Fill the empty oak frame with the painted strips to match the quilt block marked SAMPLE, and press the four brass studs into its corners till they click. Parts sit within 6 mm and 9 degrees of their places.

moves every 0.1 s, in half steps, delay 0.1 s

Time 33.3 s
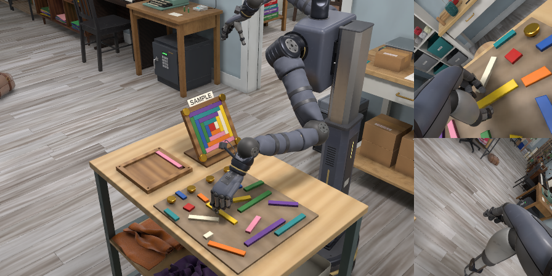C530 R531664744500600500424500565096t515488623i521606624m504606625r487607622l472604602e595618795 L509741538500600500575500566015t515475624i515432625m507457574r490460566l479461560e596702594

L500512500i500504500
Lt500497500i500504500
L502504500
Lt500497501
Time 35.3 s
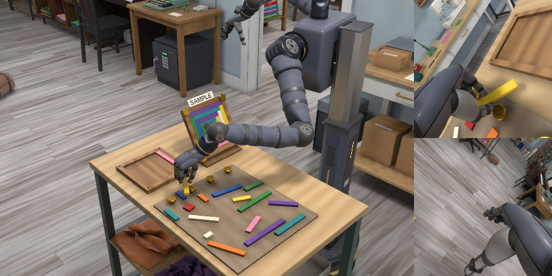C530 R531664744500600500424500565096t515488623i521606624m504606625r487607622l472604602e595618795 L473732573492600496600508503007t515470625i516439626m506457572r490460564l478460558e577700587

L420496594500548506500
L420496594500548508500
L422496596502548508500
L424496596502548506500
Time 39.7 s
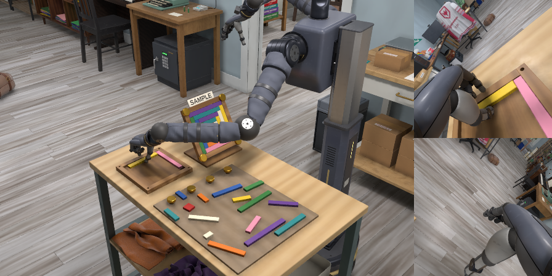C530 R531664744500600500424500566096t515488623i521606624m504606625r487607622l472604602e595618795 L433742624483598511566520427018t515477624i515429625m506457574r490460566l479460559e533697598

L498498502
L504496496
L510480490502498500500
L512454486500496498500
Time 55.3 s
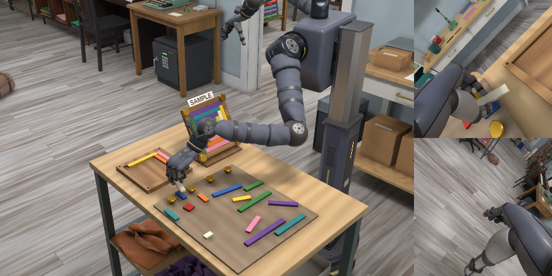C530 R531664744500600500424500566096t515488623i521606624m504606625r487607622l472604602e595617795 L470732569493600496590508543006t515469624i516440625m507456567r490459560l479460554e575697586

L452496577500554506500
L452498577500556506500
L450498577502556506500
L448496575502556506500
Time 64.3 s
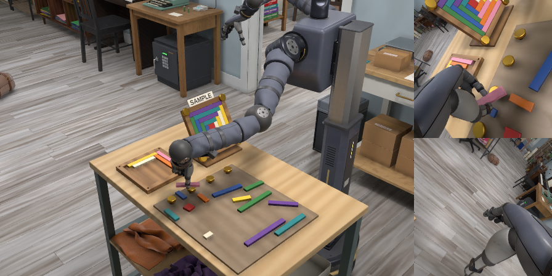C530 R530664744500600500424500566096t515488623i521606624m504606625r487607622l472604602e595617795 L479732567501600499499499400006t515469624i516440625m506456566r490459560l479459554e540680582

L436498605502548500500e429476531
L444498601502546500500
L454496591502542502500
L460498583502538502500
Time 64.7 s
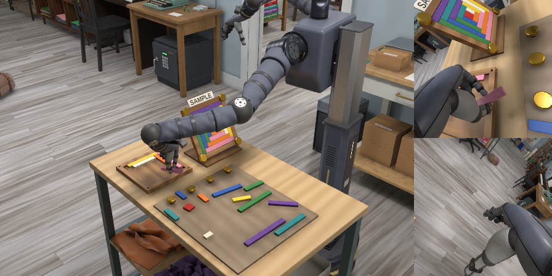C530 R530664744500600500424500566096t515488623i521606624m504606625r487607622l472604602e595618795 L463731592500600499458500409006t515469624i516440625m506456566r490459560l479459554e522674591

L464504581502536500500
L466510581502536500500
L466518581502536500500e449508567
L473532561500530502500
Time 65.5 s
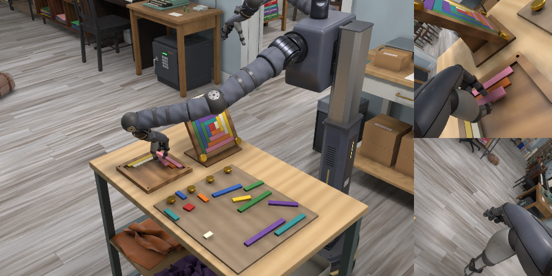C530 R530664744500600500424500566096t515488623i521606624m504606625r487607622l472604602e595618795 L452740616500600500425500434006t515469624i516440625m506456566r490459560l479459554e506678612

hold
Lt501496499i500504499r500500499
L500502500502496500500t500499500i500501500
L500506498502492500500t500501500i500499500r500500501
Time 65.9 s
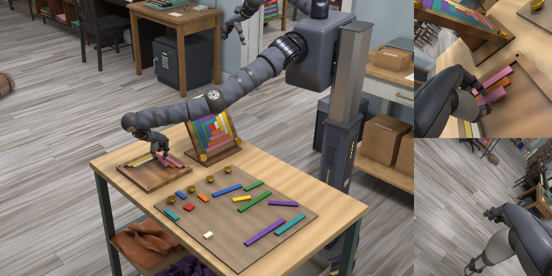C530 R531664744500600500424500565096t515488623i521606624m504606625r487607622l472604602e595618795 L452740616500600500425500434006t515469624i516439625m506456566r490459559l479459554e506678612

L500506498t500502500i500498500r500500501
Lt500503500i500497500
L500500500500500502500t500504500i500496500
L500498500t500506500i500494500m500500502r500500502l500500502
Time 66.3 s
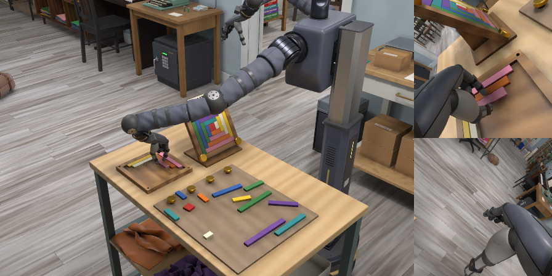C530 R531664744500600500424500566096t515488623i521606624m504606625r487607622l472604602e595618795 L452741615500600501427501431010t515472624i516437625m506456566r490459560l479459554e506678612

L500494500i499494500
L502490500m500500502
L504472494500494500500m500500506r500500502l500500502
L504452488500484500500m500500502
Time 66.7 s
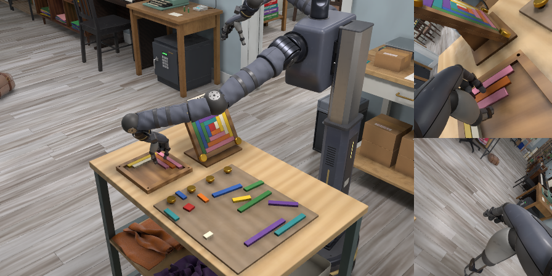C530 R530664744500600500424500566096t515488623i521606624m504606625r487607622l472604602e595618795 L452740615499600501427500431018t515476624i515431625m506456568r490459562l478459556e507678611

L509454474500468500500m500500502r499500502
L513470464500454500500m500500502r499500502l500501501
L515482460500450498500
L513490462502452498500m500500502l500501501
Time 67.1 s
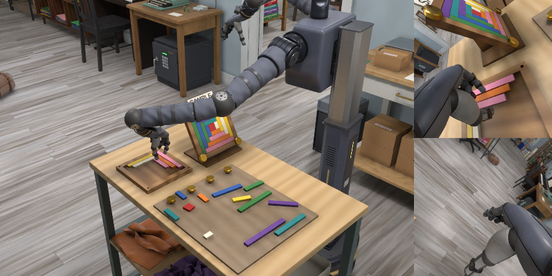C530 R531664744500600500424500565096t515488623i521606624m504606625r487607622l472604602e595618795 L454732610499600500445500417018t515477624i515430625m507456572r490459564l478459557e513674600

L513496462500450500500r500501501
L517498458500446500500l501500501
L521498452500444500500l501500501
L521500448500442500500
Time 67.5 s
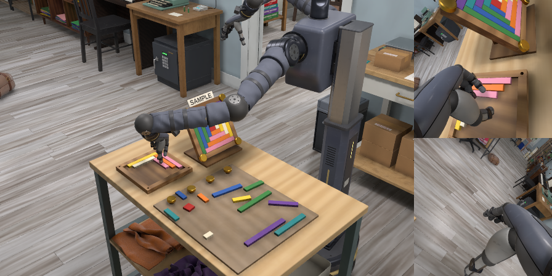C530 R530664744500600500424500565096t515488623i521606624m504606625r487607622l472604602e595618795 L457730602500600500480500402018t515477624i515430625m507457574r490460566l478460559e525674589

L521500448500442500500l500501501
L523500450500442500500
L525500453498442500500e576524478
L527500455498442500500e576520480
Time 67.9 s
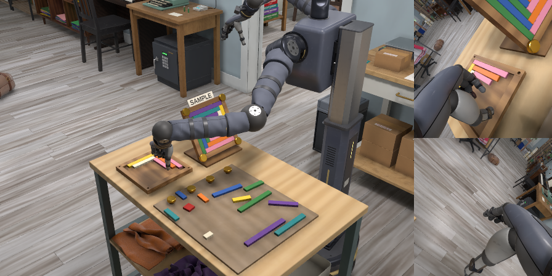C530 R530664744500600500424500566096t515488623i521606624m504606625r487607622l472604602e595618795 L462730591500600501524501403018t515477624i515430625m507457574r490460566l478461560e540681583

L529500457500442500500
L531502459500442500500
L533502459500442500500
L533502461500442500500
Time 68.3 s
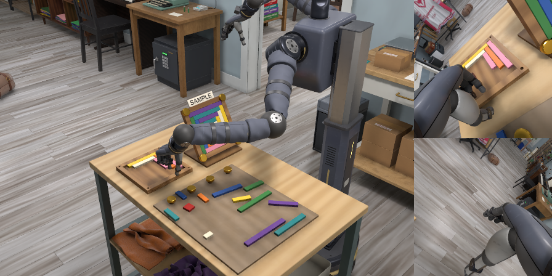C530 R531664744500600500424500565096t515488623i521606624m504606625r487607622l472604602e595618795 L468730581499600500564500423018t515477624i515430625m507457574r490460566l478461560e557686580

L535500465500444500500
L537500467500444498500
L539502467500442498500e560530519
L541502469500442500500e557538527
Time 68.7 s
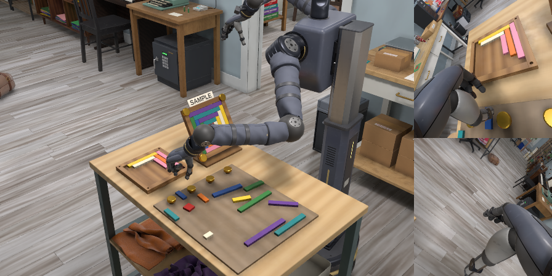C530 R531664744500600500424500565096t515488623i521606624m504606625r487607622l472604602e595618795 L477730572500600499593500463018t515477624i515430625m507457574r490460566l478461560e575692582

L541502471500442500500
L543502473500442500500
L545502475500442500500
L548502477500442500500
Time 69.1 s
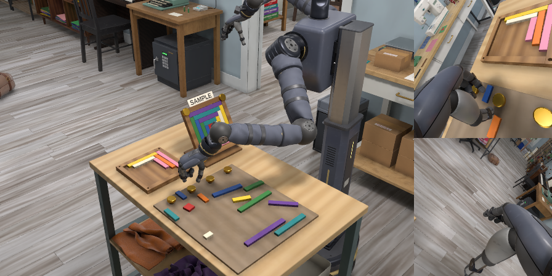C530 R531664744500600500424500565096t515488623i521606624m504606625r487607622l472604602e595618795 L486731565500600500600500506018t515477624i515430625m507457574r490460566l478461560e587697587

L548502479502442498500
L548502483502442498500
L548504485500442500500
L552504485500442500500
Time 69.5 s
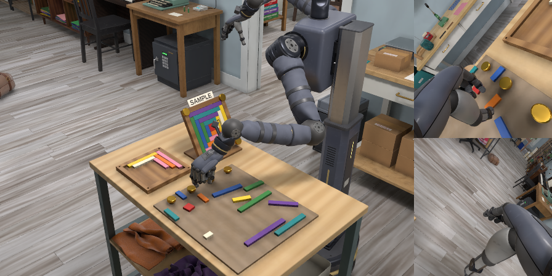C530 R531664744500600500424500566096t515488623i521606624m504606625r487607622l472604602e595618795 L495731561500600500590500544018t515477624i515430625m507457574r490460566l478461560e593701592

L552502487500442498500
L552502489500442498500
L550502491500442498500e508518524
L550502493500442498500e504516522
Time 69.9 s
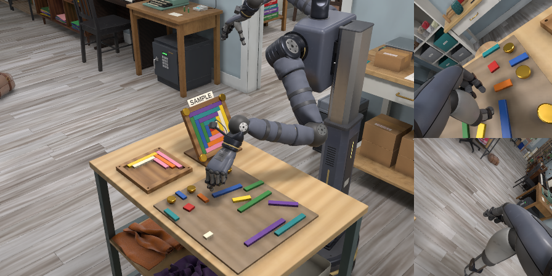C530 R531664744500600500424500566096t515488623i521606624m504606625r487607622l472604602e595618795 L508732558500600500558500581018t515477624i515430625m507457574r490460566l478461560e597707600

L550502495500442500500e498520524
L552504495500442500500
L550508495500442498500
L548514495500442498500
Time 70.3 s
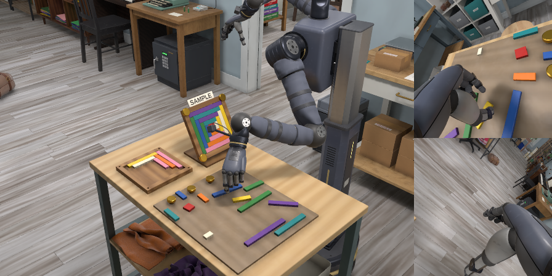C530 R531664744500600500424500565096t515488623i521606624m504606625r487607622l472604602e595618795 L518732557499600500523500597018t515477624i515430625m507457574r490460566l478461560e597711605

L542524497500446498500
L528536499502456498500
L514536500502468498500
L504520500
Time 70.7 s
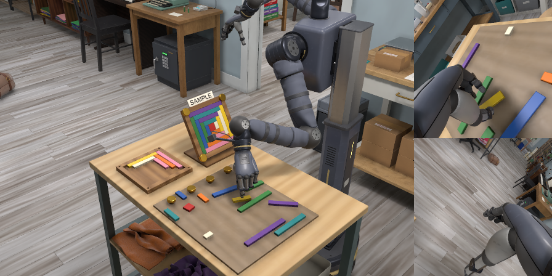C530 R531664744500600500424500565096t515488623i521606624m504606625r487607622l472604602e595618795 L527738556500600500480500598018t515477624i515430625m507457574r490460566l478461560e592717611

hold
L500500500498500500500
hold
L500500500500500500500
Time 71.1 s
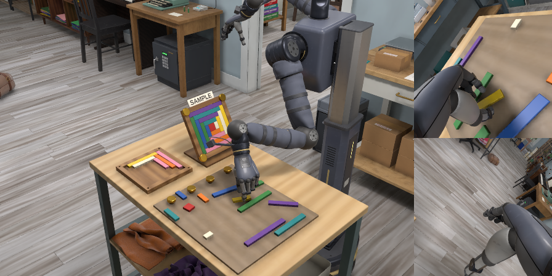C530 R531664744500600500424500566096t515488623i521606624m504606625r487607622l472604602e595618795 L528740556500600500476500597018t515477624i515430625m507457574r490460566l478461560e592717612

hold
hold
hold
hold
L500510502t500495500i500504500
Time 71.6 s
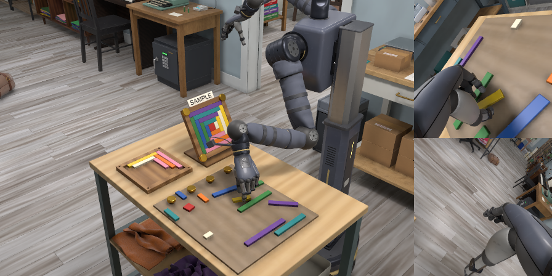C530 R531664744500600500424500566096t515488623i521606624m504606625r487607622l472604602e595618795 L528740556500600500476500597018t515477624i515430625m507457574r490460566l478461560e592717612

L500520502
L500520500t500495500i500504500
L500512500t500496500i500504500
L502506500t500496500i500504500e506496498
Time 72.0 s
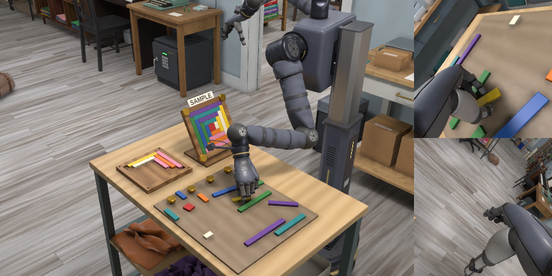C530 R531664744500600500424500566096t515488623i521606624m504606625r487607622l472604602e595618795 L527743556500600500476500597011t515472625i515434625m507457574r490460566l478461560e592718613

Lt500499500i500501500
Lt500494499i501506499m500500499r500500498l501500498
Lt500493498m500500497r500500497
Ll501500497
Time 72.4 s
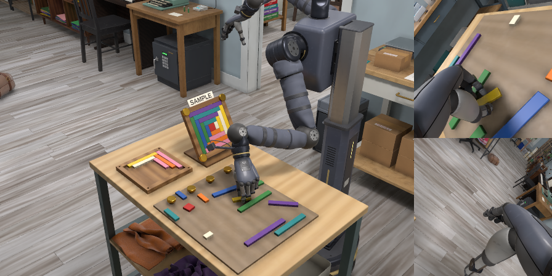C530 R531664744500600500424500566096t515488623i521606624m504606625r487607622l472604602e595618795 L528743556500600500476500597007t515469624i516438625m507457573r490460565l479461559e593717613

L500498500i500503499m500500497r500500497
L494472502500506500500m500500497r500500497l501500497
L482446504500514500500i500504499m500500497
L458446511498532500500m500500497r500499498l500499498
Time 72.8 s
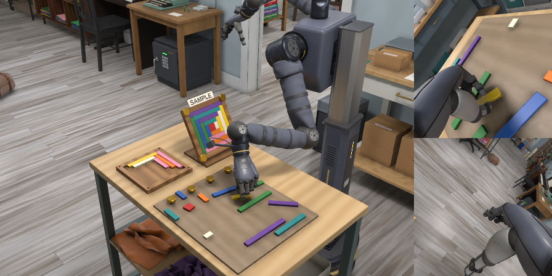C530 R531664744500600500424500565096t515488623i521606624m504606625r487607622l472604602e595618795 L527739557500600500479500598005t515467624i516438625m507456569r490460561l479461555e593717612

L434462519496550500500
L421482526496558500500e493482470
L417494528496560500500i501505499r500499499l500499499e493482470
L417498530496560502500e491484474
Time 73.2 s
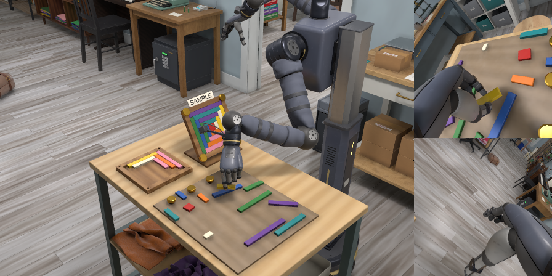C530 R531664744500600500424500565096t515488623i521606624m504606625r487607622l472604602e595617795 L512732561500600497516503599005t515467624i515438625m507456567r490459560l479460554e590713605

L421500532496560504500
L423500534496560504500
L421498538496558504500
L423498540498558504500
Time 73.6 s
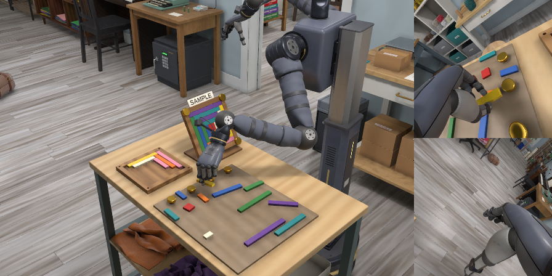C530 R531664744500600500424500565096t515488623i521606624m504606625r487607622l472604602e595617795 L494732568497600495558506581005t515468624i516439625m507456567r490459559l478459553e588710600

L425500542498560504500
L427498544498560506500e477474466
L429498545498560506500
L431498549498560506500
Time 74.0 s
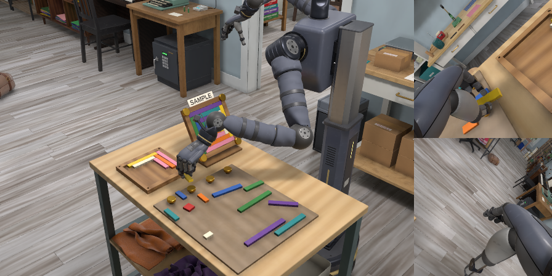C530 R531664744500600500424500565096t515488623i521606624m504606625r487607622l472604602e595618795 L477732577492600495587509548005t515468624i516439625m507456567r490459559l478459553e582705593

L433498553500560506500
L433496555500560506500
L435496555500558506500
L437498557502558506500
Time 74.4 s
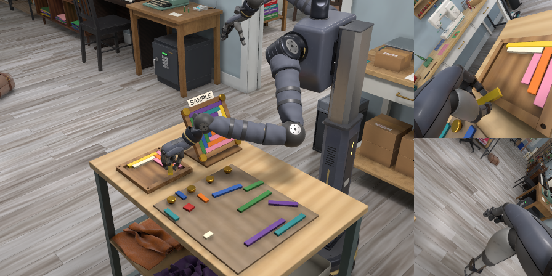C530 R531664744500600500424500566096t515488623i521606624m504606625r487607622l472604602e595618795 L461731591487599500599513499005t515468624i516439625m507456567r490459559l478459553e570697585

L439498557502560506500
L439496559502560506500
L439500563502560504500
L441508563504558504500
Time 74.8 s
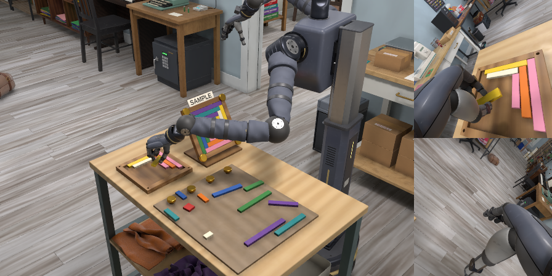C530 R531664744500600500424500566096t515488623i521606624m504606625r487607622l472604602e595618795 L447732605486599507588516456005t515468624i516439625m507456567r490459559l478459553e553691583

L445518559504556506500
L463534539502548506500
L482544518502536504500
L494532506502520502500
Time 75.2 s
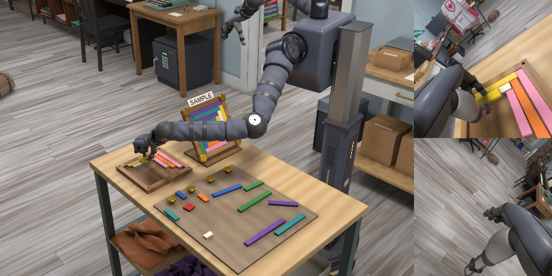C530 R530664744500600500424500566096t515488623i521606624m504606625r487607622l472604602e595618795 L439737613487598514569519430005t515468624i516439625m507456567r490459559l478459553e540690588

hold
L502500500
L502500502
Lt500497500i500504499
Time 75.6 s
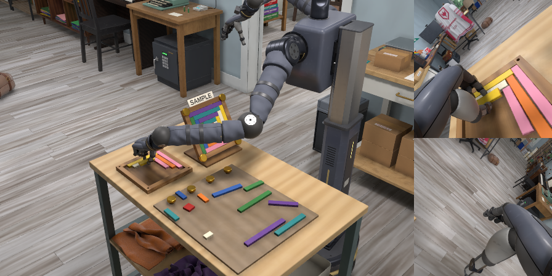C530 R531664744500600500424500565096t515488623i521606624m504606625r487607622l472604602e595618795 L439740614487598515565520426005t515468624i516439625m507456567r490459559l478459553e536692591

L502508500500498500500t500499500i500501500
L504512500498496500500t500501500i500499500
L504508500t500502500i500498500
L502502500t500503500i500497500
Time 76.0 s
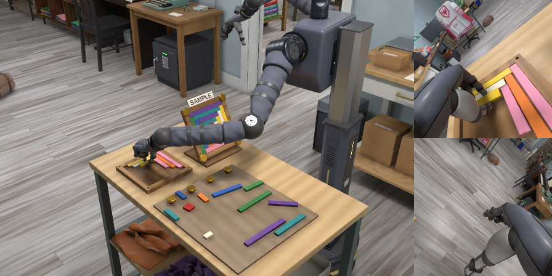C530 R530664744500600500424500565096t515488623i521606624m504606625r487607622l472604602e595618795 L439742614487598514566519427007t515469624i516438625m507456567r490459559l478459553e537692591

Lt500504500i500495500
L498500502t500505500i500494500m500500502r500500502l500500502
L494500508t500505500m500500505r500501505l500500503
L490500512i499497500m499500506
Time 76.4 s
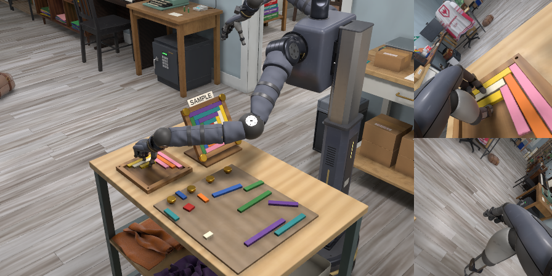C530 R531664744500600500424500565096t515488623i521606624m504606625r487607622l472604602e595618795 L439742614487598514566519427015t515474624i516432625m507457568r490459560l478459554e537692591

L490500510m499500505r500501504
L494500506r500500502l500500502
L500498500r500500502
L506492494
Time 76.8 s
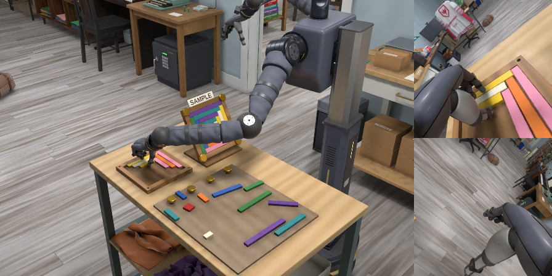C530 R530664744500600500424500566096t515488623i521606624m504606625r487607622l472604602e595618795 L437742616487598514566519427018t515476624i515429625m506457574r490460565l478459558e536692592

L510466490500504500500l500501501
L514444486500510498500l501502502
L529446463498528498500
L547464441496548496500
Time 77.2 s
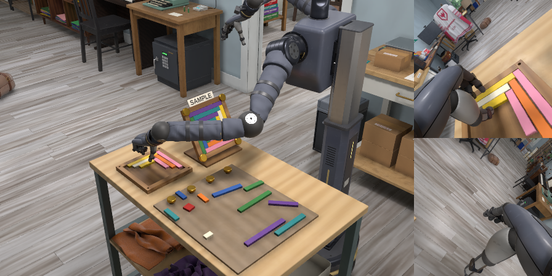C530 R531664744500600500424500565096t515488623i521606624m504606625r487607622l472604602e595618795 L441733611489598514558518421018t515476624i515429625m506457574r490460566l479461560e536688589

L559482429494558496500
L560494427494558498500
L566502425494558498500
L568502427492560498500e474454493
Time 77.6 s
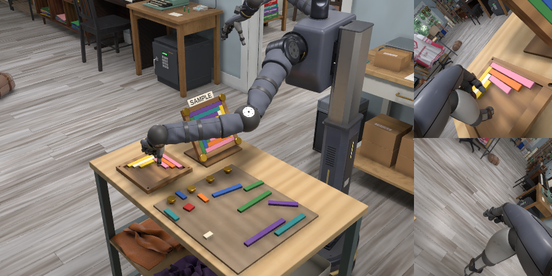C530 R530664744500600500424500565096t515488623i521606624m504606625r487607622l472604602e595618795 L453731598495599514525514404018t515477624i515429625m506457574r490460566l479461560e533683587

L569502429492560498500
L571502429492558498500
L573502428492558498500
L575504428492558500500
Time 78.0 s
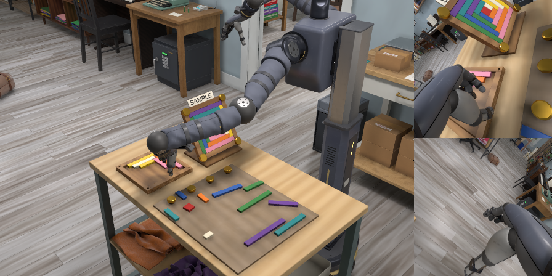C530 R530664744500600500424500566096t515488623i521606624m504606625r487607622l472604602e595618795 L470731580501600508477508403018t515477624i515429625m506457574r490460566l479461560e528673586

L577504430492558502500
L579506432492558502500
L579510434494558502500
L575518440494556502500e539486473
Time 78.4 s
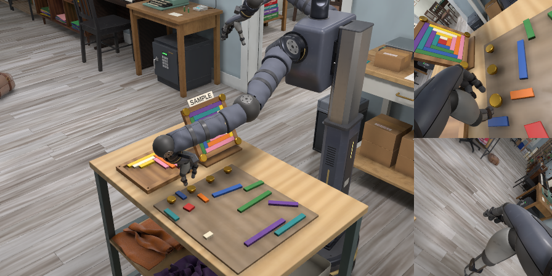C530 R531664744500600500424500565096t515488623i521606624m504606625r487607622l472604602e595618795 L484732567501600503442503418018t515477624i515429625m506457574r490460566l479461560e532671583

L553534459494546502500e530496483
L530544477496532502500e510508496
L508530494498516500500
hold
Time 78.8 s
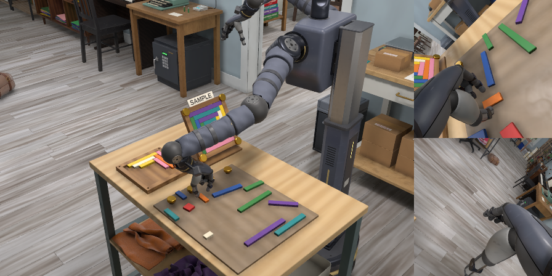C530 R531664744500600500424500566096t515488623i521606624m504606625r487607622l472604602e595618795 L494739559500600500421500439018t515477624i515429625m506457574r490460566l479461560e538670579

L500500500500500500500
hold
L502502500t500496500i500504500
L500512500t500495500i500505500
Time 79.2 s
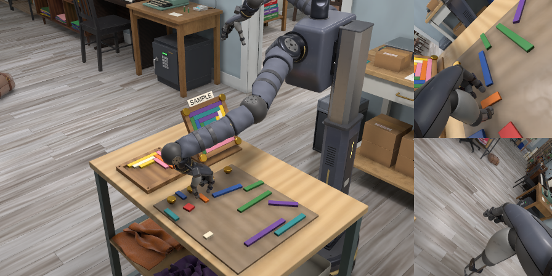C530 R531664744500600500424500566096t515488623i521606624m504606625r487607622l472604602e595618795 L494740559500600500420500440018t515476624i515429625m506457574r490460566l479461560e538670580

L500520500i500505500
L500518500t500496500i500505500
L500512500t500496500i500505500
Lt500499499i500503499
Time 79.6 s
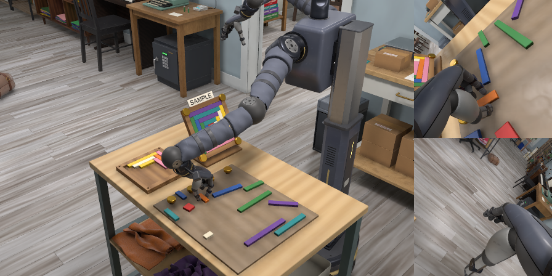C530 R530664744500600500424500565096t515488623i521606624m504606625r487607622l472604602e595618795 L494743559500600500420500440009t515471624i515435626m506457574r490460566l479461560e537672581

L498504500t500495499i501507498m500500498r500500498l500499498
L498504500m500500497r500500497l501500497
Lm500500497r500500497l501500497
Lm500500497r500500497l500500498
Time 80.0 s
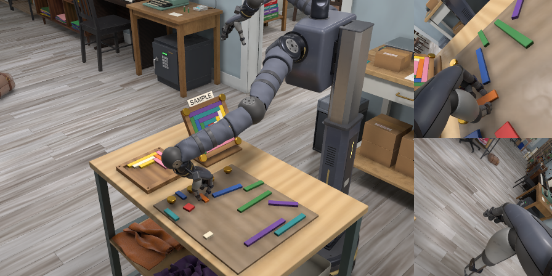C530 R531664744500600500424500565096t515488623i521606624m504606625r487607622l472604602e595618795 L494743559500600500420500439005t515468624i516438625m506457571r490460564l479461557e536672581

L500498500m500500497r500500497l500500498
L496474500500496500500m500500497l500499498
L490450504500488500500t500496499m500500497r500499498
L482450508498470502500
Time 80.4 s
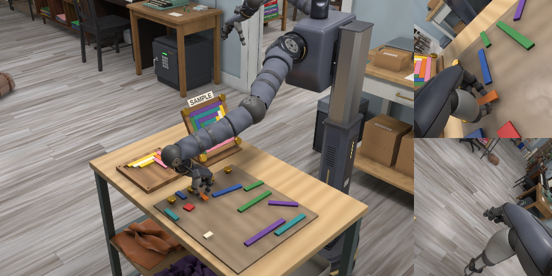C530 R530664744500600500424500565096t515488623i521606624m504606625r487607622l472604602e595618795 L493738559500600500423500436005t515468624i516439625m506456567r490460560l479460555e537670580

L474464513498452502500
L464478517498444502500r499499499l500500499
L456490519498444502500
L454496519496444502500
